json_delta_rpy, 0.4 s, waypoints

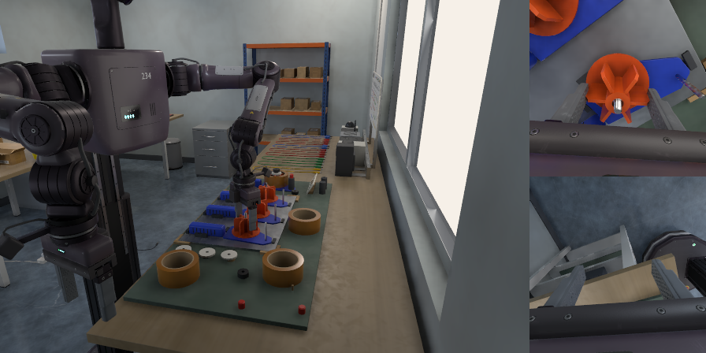R 441 -424 179, 0 0 -100, -100 0 0, 84. L 382 144 62, 0 0 -100, 88 -47 0, 73. Base. Camera 920 -697 551, -46 83 -32, 88 48 -1

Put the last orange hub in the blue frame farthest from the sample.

{"right": {"position": {"x": 0.3, "y": 0.3, "z": 0.1}, "rotation": {"roll": -0.1, "pitch": 0.0, "yaw": 0.0}}, "left": {"position": {"x": 0.4, "y": 0.1, "z": -0.8}, "rotation": {"roll": -0.2, "pitch": 0.0, "yaw": 0.6}, "grip": 0.77}, "base": {"forward": 0.0, "left": 0.1, "turn_left": 0.0}}
